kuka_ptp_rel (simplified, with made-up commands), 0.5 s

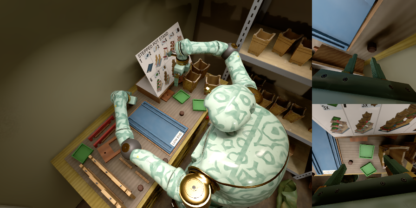R joints 112 54 -79 110 151 -134 -83, 476 -259 1012, -1 0 -100, 18 -98 0, 110. L joints 88 6 -69 51 105 -77 -11, 685 -31 872, 20 -54 -82, 94 35 0, 40. Torso joints 223. Base. Camera 148 371 1739, 37 -44 -82, -79 -61 -3

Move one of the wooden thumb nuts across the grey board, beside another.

L: PTP_REL {A1 0.23, A2 0.64, A3 3.61, A4 -6.38, A5 5.31, A6 -5.47, A7 -10.79}
